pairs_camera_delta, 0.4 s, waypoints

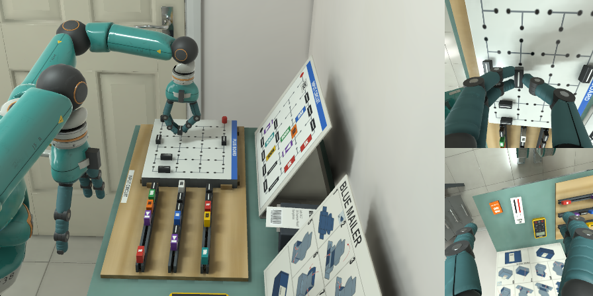R -239 113 1014, -2 85 52, 16 -51 84, 126, tips 0 -75 146, 12 74 147, -12 74 147. L -118 -58 1714, -8 84 53, 100 9 1, 7, tips 0 12 144, 12 -12 146, -12 -12 146. Base. Camera 931, 2 -85 -52

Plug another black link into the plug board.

R: position x=+0 y=+0 z=+0 | L: position x=-1 y=+22 z=+13 rotation rx=+0.3 ry=+0.4 rz=+0.3 grip=-7 thumb thumb_x=+0 thumb_y=-26 thumb_z=-15 index index_x=+0 index_y=+22 index_z=-12 middle middle_x=+0 middle_y=+23 middle_z=-12 | base forward=+0 left=+0 turn_left=+0.0
